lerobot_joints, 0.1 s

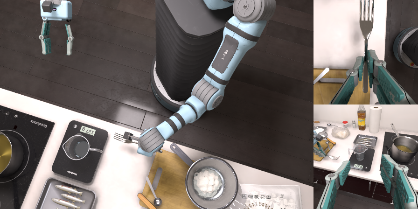R joints 52 -6 78 42 -88 140, 590 -3 330, 45 74 -50, 86 -52 0, 60. L joints 38 26 65 -153 100 -54, 481 372 87, 11 -9 -99, -71 -71 -1, 8. Torso joints 450. Camera 493 493 1189, -11 -21 -97, -89 46 0
{"right_j1.pos": 51.9, "right_j2.pos": -5.9, "right_j3.pos": 78.4, "right_j4.pos": 42.1, "right_j5.pos": -88.0, "right_j6.pos": 140.3, "right_grip.pos": 50, "left_j1.pos": 38.0, "left_j2.pos": 25.5, "left_j3.pos": 65.2, "left_j4.pos": -153.1, "left_j5.pos": 100.1, "left_j6.pos": -54.4, "left_grip.pos": 7, "t1.pos": 450.5}

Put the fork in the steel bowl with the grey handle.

{"right_j1.pos": 51.9, "right_j2.pos": -6.0, "right_j3.pos": 78.5, "right_j4.pos": 42.0, "right_j5.pos": -88.1, "right_j6.pos": 140.4, "right_grip.pos": 50, "left_j1.pos": 38.0, "left_j2.pos": 31.4, "left_j3.pos": 68.2, "left_j4.pos": -148.7, "left_j5.pos": 105.3, "left_j6.pos": -59.1, "left_grip.pos": 5, "t1.pos": 450.5}
